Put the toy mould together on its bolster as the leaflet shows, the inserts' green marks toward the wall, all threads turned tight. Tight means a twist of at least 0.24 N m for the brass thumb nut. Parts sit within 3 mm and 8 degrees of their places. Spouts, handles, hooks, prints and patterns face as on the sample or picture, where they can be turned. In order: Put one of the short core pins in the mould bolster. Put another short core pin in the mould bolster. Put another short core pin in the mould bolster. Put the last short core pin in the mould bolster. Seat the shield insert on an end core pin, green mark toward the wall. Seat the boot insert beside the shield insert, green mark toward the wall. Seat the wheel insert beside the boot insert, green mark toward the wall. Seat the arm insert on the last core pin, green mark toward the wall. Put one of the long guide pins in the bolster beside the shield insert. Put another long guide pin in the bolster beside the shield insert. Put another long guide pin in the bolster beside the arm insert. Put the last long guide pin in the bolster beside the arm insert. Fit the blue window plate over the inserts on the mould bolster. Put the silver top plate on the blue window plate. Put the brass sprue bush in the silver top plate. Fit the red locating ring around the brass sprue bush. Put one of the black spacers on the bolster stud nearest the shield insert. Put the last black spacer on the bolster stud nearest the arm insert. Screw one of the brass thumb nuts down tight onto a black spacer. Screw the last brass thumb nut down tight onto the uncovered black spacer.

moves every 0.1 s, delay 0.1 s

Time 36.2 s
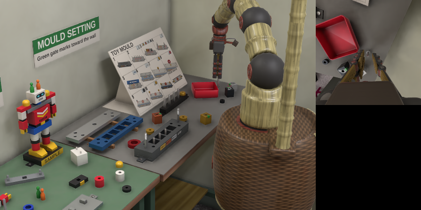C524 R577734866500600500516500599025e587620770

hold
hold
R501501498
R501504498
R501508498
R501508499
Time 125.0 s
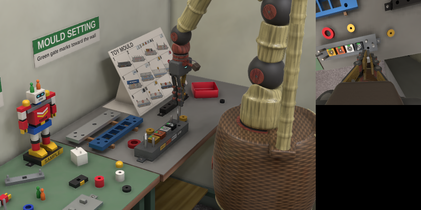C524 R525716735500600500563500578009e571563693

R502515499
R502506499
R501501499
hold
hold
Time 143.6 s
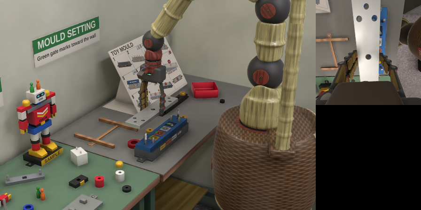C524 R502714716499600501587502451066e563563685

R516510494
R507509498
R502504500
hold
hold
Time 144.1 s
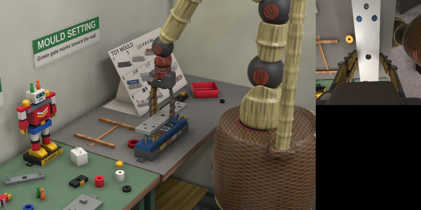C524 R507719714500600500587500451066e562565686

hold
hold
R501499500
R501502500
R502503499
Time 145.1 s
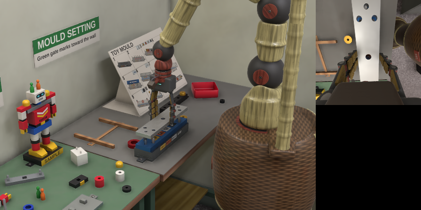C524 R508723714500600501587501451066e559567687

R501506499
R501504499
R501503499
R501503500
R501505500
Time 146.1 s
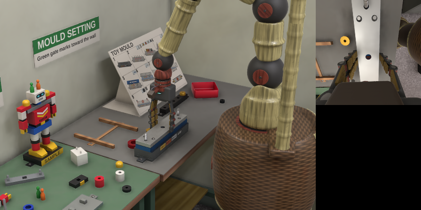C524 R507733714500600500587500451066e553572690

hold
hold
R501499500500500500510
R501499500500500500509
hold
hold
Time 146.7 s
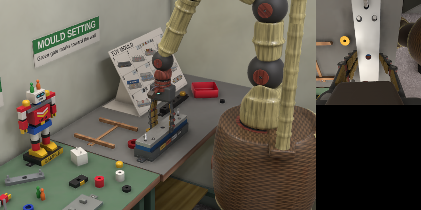C524 R507733714500600501587500451067e553572691

hold
hold
R502498499
R502490499
R501480501
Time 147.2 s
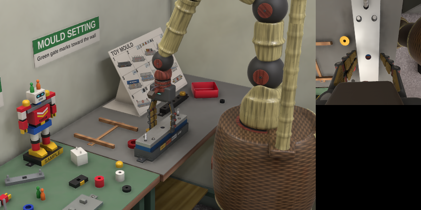C524 R508733714500600500587500451075e553572691

R502468506
R504462513500499500468
R507462527500497500500
R510469541499496500500
R512480553499495499500
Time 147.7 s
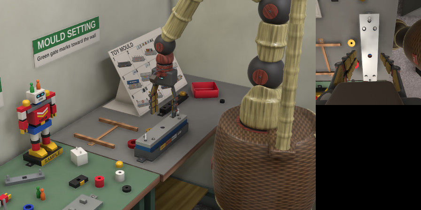C524 R509717721499600501589501454075e563564688

R513489558500495499500
R513497560501495499500
R514501559502495500500
R515505558502495500500
R515507557501495500500
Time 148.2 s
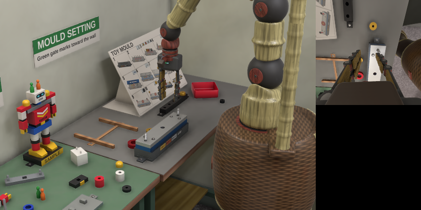C524 R515714750499600499592500461043e565565699

R514509558501494499500
R513511558502494500500
R513511557502495500500
R514511557501495500500
R514510557501495500500
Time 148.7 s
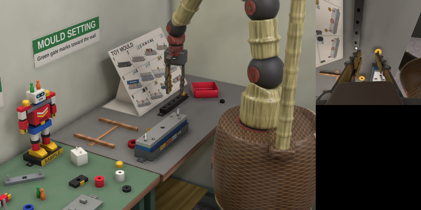C524 R522719779499600499595500470043e563573717

R514511557502495500500
R513511557502495500500
R513512557502494500500
R513513555501494500500
R512516550501495500500
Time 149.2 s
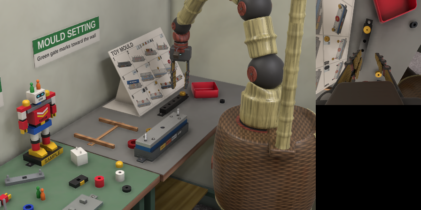C524 R528725809499600500598501479043e564585735

R510518541501497500500
R507520529502497500500
R504517516
R502513507
R501506501
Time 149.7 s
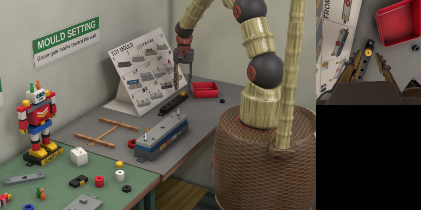C524 R532735825500600500599501484043e564599749

hold
hold
R501503499
R501508499500500499500
R501511499
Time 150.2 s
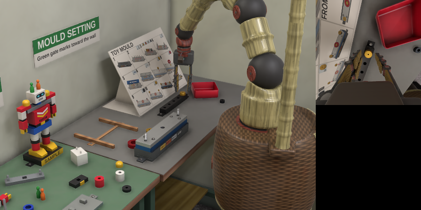C524 R532737825500600501599501484043e564600749

R500509499500500500476
R500505499
R501501498
R501499498
hold
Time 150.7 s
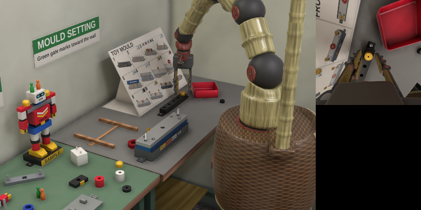C524 R531740825500600501599500484041e563603751

hold
hold
hold
hold
hold
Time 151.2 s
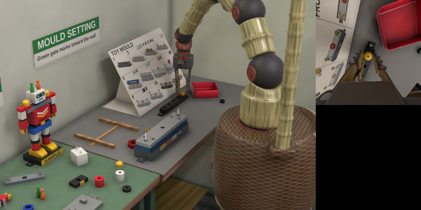C524 R531741825500600501599500484027e563603751

R501489499
R501481497
R498474488500499500500
R495475474500498500500
R492476459500496500500
R490477449500495500500
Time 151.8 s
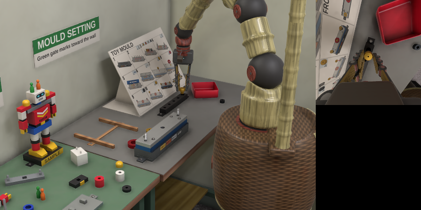C524 R530732819500600501599500486027e563593743

R489479443499495500500
R488480442499495500500
R488481442499495500500
R488481443499495500500
R489481442499495500500
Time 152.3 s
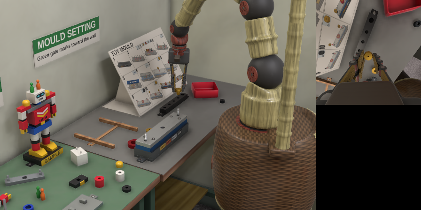C524 R525723794500600502600500494027e563580728

R489480442499495500500
R488480442499495500500
R488481442499495500500
R488483442499495500500
R488484442499494500500
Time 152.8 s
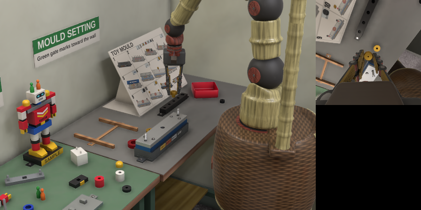C524 R519715765500600502600500502027e564569708

R488486441498494500500
R488488441498495500500
R488493440499495500500
R487498441499495500500
R488509444499495500500
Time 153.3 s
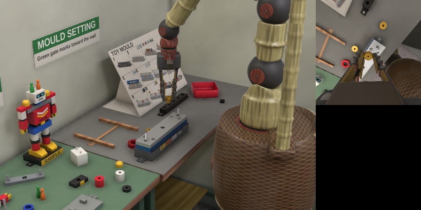C524 R512709733500600502599500513027e568561689

R489518450498495501500
R493527464
R496529479499498501500
R499525491
R499516497
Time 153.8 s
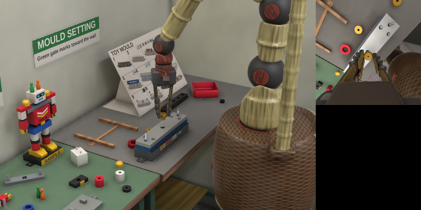C524 R508719715500600501598500518027e562564686

R500507499
hold
hold
hold
hold
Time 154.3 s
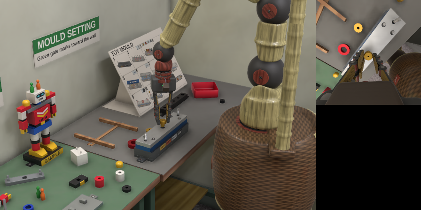C524 R508724714499600501598501519027e559567687

hold
hold
R501499501
hold
hold
hold
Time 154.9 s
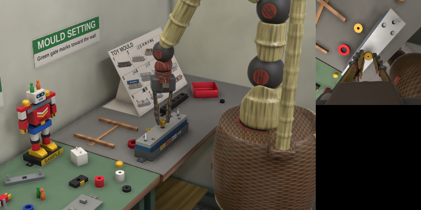C524 R508724714499600501598500519027e559567688

R501500499
R502502499500499500500
R502504500
R501505500
R501506500
R501507500
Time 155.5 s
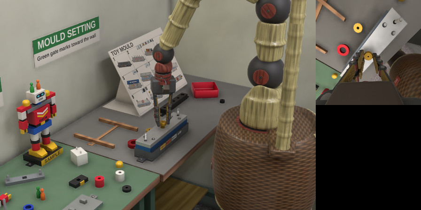C524 R508726714499600500598500519027e558568688

R501506500
R501504500
R501502500
hold
hold
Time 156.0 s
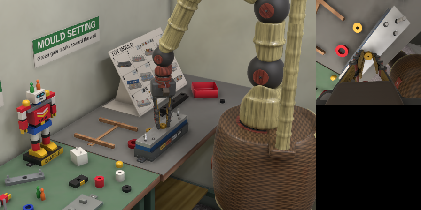C524 R508729714499600500598500519027e555569689

R501500499500500500510
hold
hold
hold
R501498500
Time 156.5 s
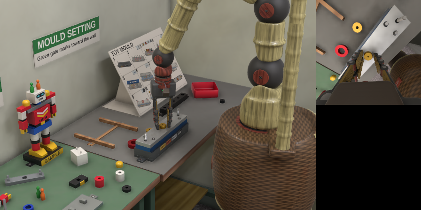C524 R508729714500600500598500520036e555570689

hold
R501494500
R501487500
R496482499500498500500
R490481497500494500500
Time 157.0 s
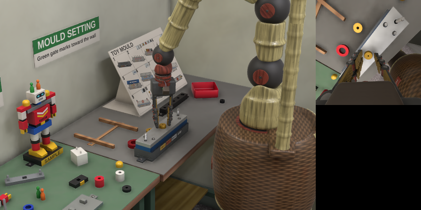C524 R508726714499600501598501520037e557568689

R480484495500489500532
R471487495500484500500
R465490494500481500500
R463493494500481500500
R466499493500482500500
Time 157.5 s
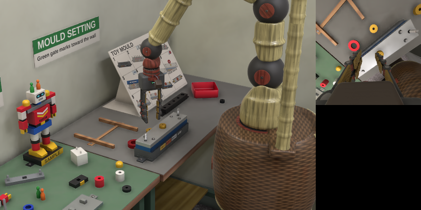C524 R493720711500600501589500545051e553568686

R469509494499483501500
R474522495499485501500
R480534496500489501500
R488540497500493501500
R494537499500496501500
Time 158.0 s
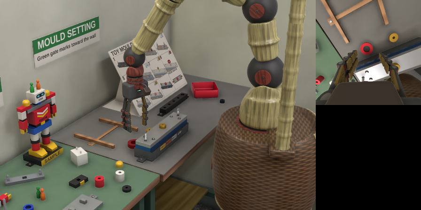C524 R480730709500600501577500564069e541575687

R499528500
R501518500
R501509500
R502504499
hold
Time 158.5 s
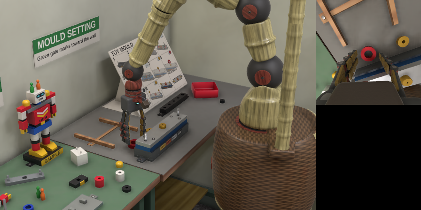C524 R479741709500600500576500565069e533583690

hold
hold
R501503500
R501508500
R501511500
R501510500500500500476
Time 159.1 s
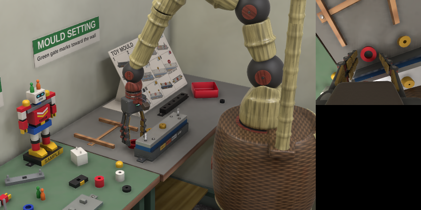C524 R479744708499600500576500565069e531586691

R501507500
R501503500
hold
hold
hold
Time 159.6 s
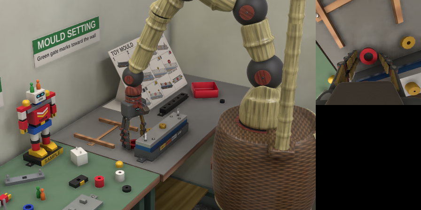C524 R479747708500600500576500565066e530587691

hold
hold
hold
hold
R501490500
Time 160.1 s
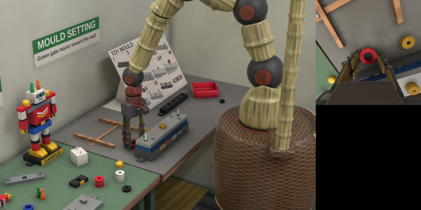C524 R479747708500600500576500565053e530587691

R502480500
R503465501
R507455501
R511449502
R518452503
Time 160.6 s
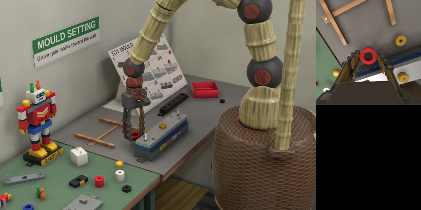C524 R480735709499600501576501565053e537579689

R527462505
R534474506
R541489507
R544499508
R541506507
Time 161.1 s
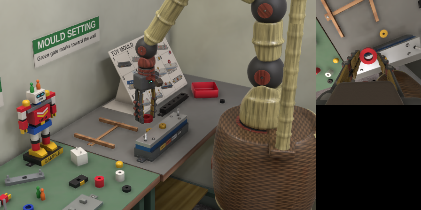C524 R493719711499600500576501565053e554567686

R533508506
R521509504
R512508502
R505505500
hold
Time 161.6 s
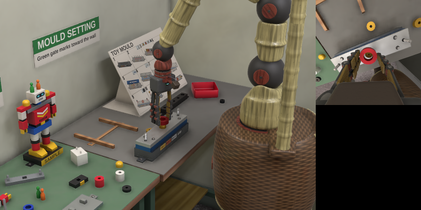C524 R507724714499600500576500565053e559567688

hold
hold
hold
R501501500
R501504500500499500500
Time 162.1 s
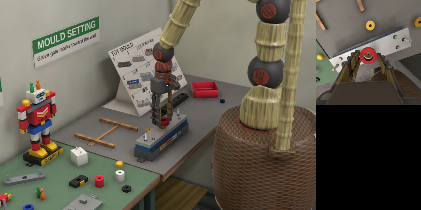C524 R508724714500600500576500565053e558567688

R502506500
R501507500
R501507500
R501506500
R501503500
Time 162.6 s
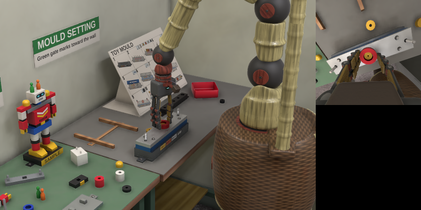C524 R508728714500600500575500566053e556569689

hold
hold
R501500499500500500510
hold
hold
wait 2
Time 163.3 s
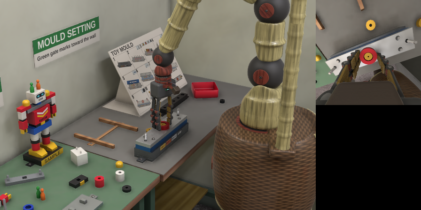C524 R508729714500600500575500566053e555569689

hold
R501498500
hold
R502493500
R501485500
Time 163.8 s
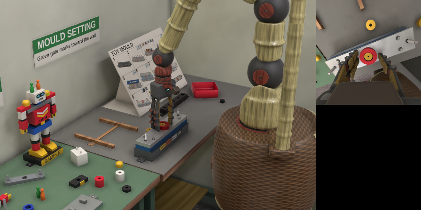C524 R508729714500600500575500566063e555569690

R503474503
R506464507
R513462517500499500475
R521467530
R529479542500498500500
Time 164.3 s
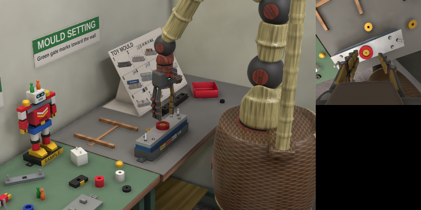C524 R511715719499600501575500567063e567562686

R533489548500498500500
R535498551500498499500
R535503551501498499500
R535508550501497499500
R535510549
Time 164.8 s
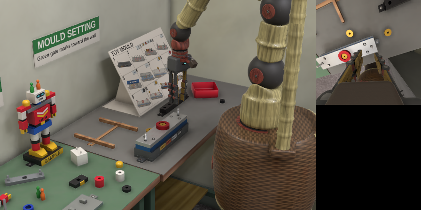C524 R527712743499600499572501569038e573562696

R535513549501498499500
R535514549502498499500
R535514549502497499500
R535514548
R534514548501498499500
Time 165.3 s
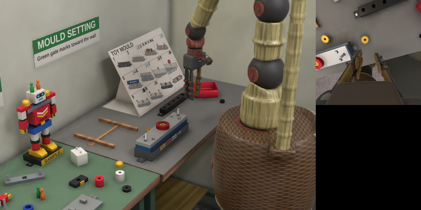C524 R542718765499600500570501572038e575567709

R534515548501497499500
R534515549
R535515548502498500500
R535514548502498500500
R535514547501497500500
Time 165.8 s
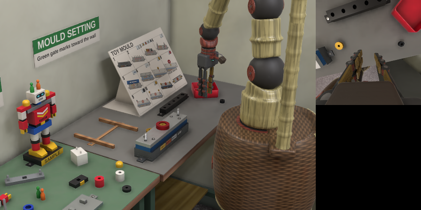C524 R560726792499600500567501574038e581578730

R534516547501497499500
R532519545
R528521539501498499500
R522522530
R515521519
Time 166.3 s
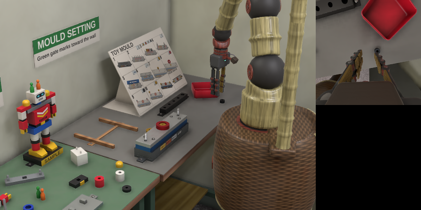C524 R575736815500600499564501577038e587590746

R508517509
R503510503
R501504500
hold
hold
